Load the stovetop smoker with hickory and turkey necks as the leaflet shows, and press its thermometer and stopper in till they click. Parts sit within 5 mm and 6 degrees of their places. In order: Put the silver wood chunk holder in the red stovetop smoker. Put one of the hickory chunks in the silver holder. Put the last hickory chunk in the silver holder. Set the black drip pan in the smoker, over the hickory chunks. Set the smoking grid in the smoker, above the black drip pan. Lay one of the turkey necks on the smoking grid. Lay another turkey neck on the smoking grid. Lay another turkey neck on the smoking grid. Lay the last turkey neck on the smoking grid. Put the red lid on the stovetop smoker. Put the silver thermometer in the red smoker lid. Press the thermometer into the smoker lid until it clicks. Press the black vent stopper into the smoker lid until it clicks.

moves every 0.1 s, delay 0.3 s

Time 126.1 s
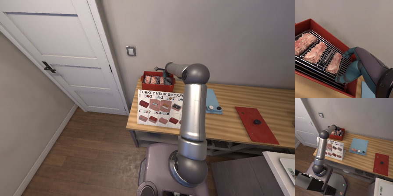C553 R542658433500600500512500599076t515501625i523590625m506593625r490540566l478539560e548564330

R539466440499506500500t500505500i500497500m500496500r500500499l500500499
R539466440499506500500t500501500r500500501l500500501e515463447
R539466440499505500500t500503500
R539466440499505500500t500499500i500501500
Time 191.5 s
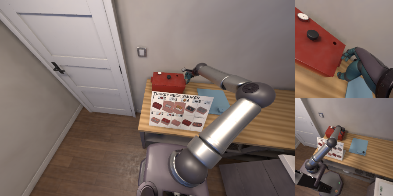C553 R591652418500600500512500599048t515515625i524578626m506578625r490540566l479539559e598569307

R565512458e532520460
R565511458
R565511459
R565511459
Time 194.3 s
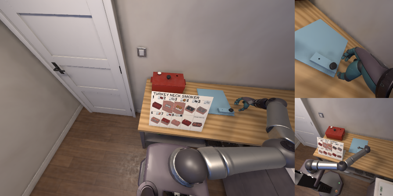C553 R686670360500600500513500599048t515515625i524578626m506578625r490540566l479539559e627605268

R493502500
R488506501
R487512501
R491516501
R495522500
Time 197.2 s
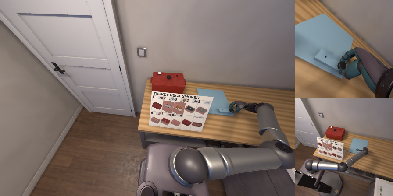C553 R682683361500600500513500599022t515528624i524564626m506565626r490540559l479540553e627611267

R486463509e499477497
R474457519500502499500
R460462531500503500500r500501499l500500499
R450471539500503500500
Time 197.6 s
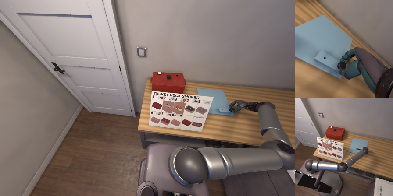C553 R682679361500600500513500599022t515528624i524564626m506565626r490541557l478541552e627609266

R444479543500503500500
R442484545500504500500
R440485546e487469529
R439486546501504501500e485471533
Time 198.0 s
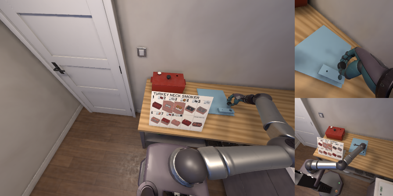C553 R671669370500600500516500599022t515528624i524564626m506565626r490542556l478542551e626599267

R439486546501504500500e483472536
R440486546500504500500
R440486547500504500500
R440487547500504500500
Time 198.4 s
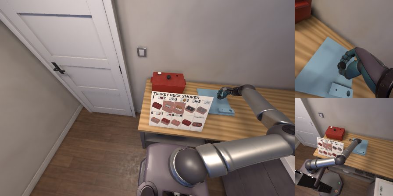C553 R653665384500600500520500598022t515528624i524564626m506565626r490542556l478541551e622589276

R440486547501504500500
R439486546500504500500e468481545
R439486546500504500500e467485544
R440486546500504500500e466490544
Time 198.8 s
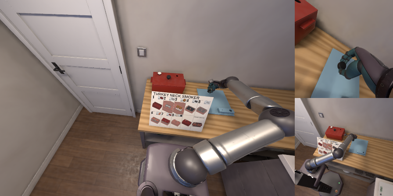C553 R636661399500600500524500597022t515528624i524564626m506565626r490542556l478541551e616581288

R440486547501504499500e464493544
R440486547501504499500e462496544
R440486546500504499500
R440486547500504500500
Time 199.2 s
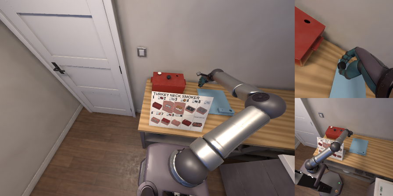C553 R618657413500600500528500596022t515528624i524564626m506565626r490542556l478541551e606575301

R440488546500504500500
R440490546501504500500
R442495545
R445499542501503500500
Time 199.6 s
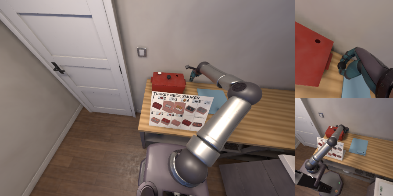C553 R600653428500600500532500595022t515528624i524564626m506565626r490542556l478541551e595574314

R453501536500503500500
R463502528
R477501517
hold
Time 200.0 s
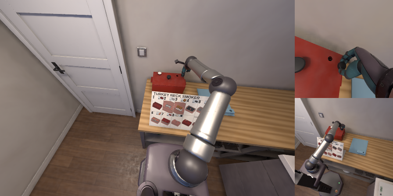C553 R583652442500600500536500593022t515528624i524564626m506565626r490542556l478541551e582578327

R495499502
hold
hold
hold
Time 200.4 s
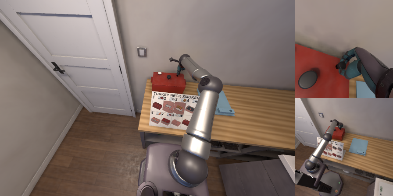C553 R576652447500600500537500593022t515528624i524564626m506565626r490542556l478541551e573583333

hold
hold
R501499498
R502499498
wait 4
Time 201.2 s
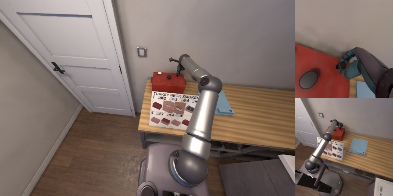C553 R576652448500600500537500593022t515528624i524564626m506565626r490542556l478541551e573583333

R500502500
R500505500
R500510500500499501500e503511503
R500513500e502511503
R500514499e503511503
R500513499e501509503
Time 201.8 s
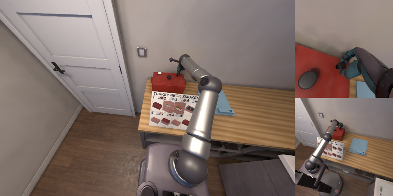C553 R576653448500600500537500593022t515528624i524564626m506565626r490542556l478541551e573584334

R500510498e501507502
Re500505502
hold
hold
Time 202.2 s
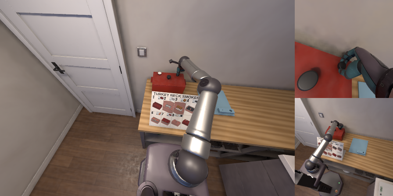C553 R576657448499600500536500593022t515528624i524564626m506565626r490542556l478541551e574586334

R500502499t505536485i497479492m499481491r499501500
R500504499t507546475i496473488m499476487
R500507499t507548473i495472487m499475486
R500511498t508549472i495471487m500474486
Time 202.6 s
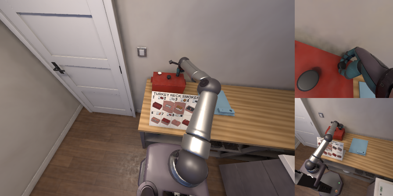C553 R576658448499600500536500593022t515528624i524564626m506565625r490542556l478541551e574587334

R501514498i498470487
R500517498
R500519498499500500500
R500521498
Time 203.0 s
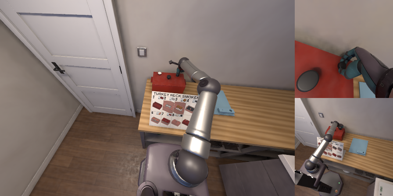C553 R576659449499600501537499593021t516528624i525563626m505564625r490543556l478541551e574587335

R500521498t506548473i495472488m501475488
hold
Rt506549472i495472487m501475487
hold
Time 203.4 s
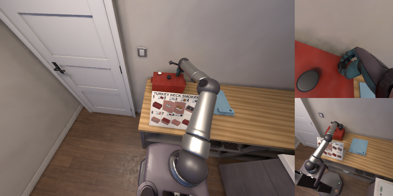C552 R576659450500600502537499593021t516528624i524563626m504563625r490543556l478541551e574588336

Rt506548474i493473488m499476488
hold
R500519498t507549472m500475487
R498514499t505549473m497476487
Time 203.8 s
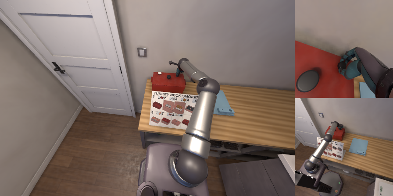C552 R576659450500600502537498593021t515528624i524563626m504564625r490543556l478541551e574588336

R498509499t504547476i491476490m496477488
R500504498t506544478i491479491m500477489
R500500499
R501499498t507543479m494476489
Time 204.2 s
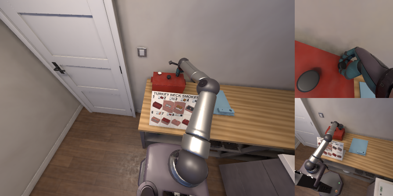C552 R576659449500600501537499593019t514528624i528559625m503564625r490543556l478541551e574588336

R502498497t510542480m494477489
R503497497t512543480i500476490
Rt513545477i501474488m500475488
Rt513547475i501472487m500474487
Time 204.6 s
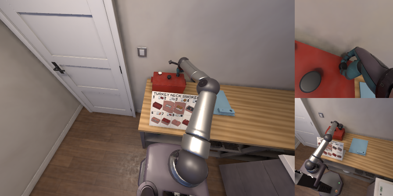C553 R575659449499600500536500593021t509528624i519562626m506566626r490543556l478541551e574587335

R503498497t511547475i499473488m498474487
Rt509546476i496477489
Rt510544477i496480491m500475487
R500499498500500500500t510542479i495485493
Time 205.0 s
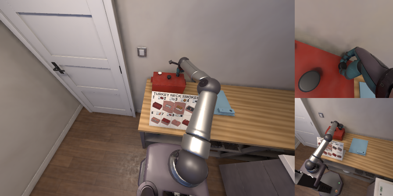C553 R575659448499600500536500593020t512528624i524561625m506566626r490543556l478541551e574587334

hold
Rm493474487
hold
R501499498t508537484i496486495m493475488
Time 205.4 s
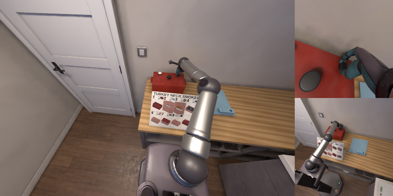C553 R575659448499600500536500593019t512528624i525558625m512566626r490543556l478541551e574587334

Rt504516495i499494498m499490496
Rt501499500i501501500m502500500
Rt500497500i500503500m501503500
Rt500496500i500505500m502504500
